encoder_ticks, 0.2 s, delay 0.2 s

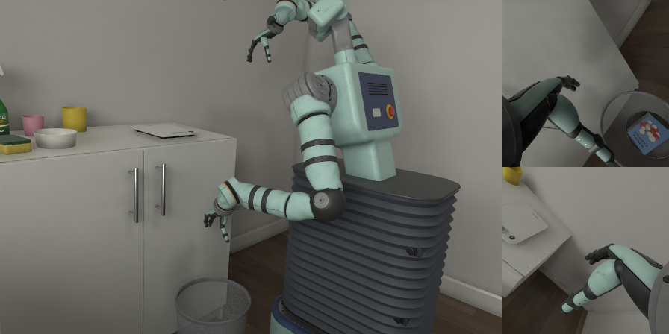R joints 160 45 -91 99 -107 101 -125, 467 35 1093, 0 0 -100, 100 0 0, 81, tips 13 -10 103, 18 89 104, 3 90 105. L joints -17 14 13 120 56 -63 -12, 321 336 528, -1 0 -100, -97 26 1, 81, tips 13 27 93, 18 -105 94, 4 -106 95. Torso joints 101. Camera -470 1090 1039, 64 -73 -25, -73 -68 7
3865,2558,1010,3173,831,3197,621,81,13,-10,103,18,89,104,3,90,105,1854,2211,2200,3418,2682,1328,1911,81,13,27,93,18,-105,94,4,-106,95,101

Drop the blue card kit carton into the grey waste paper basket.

done
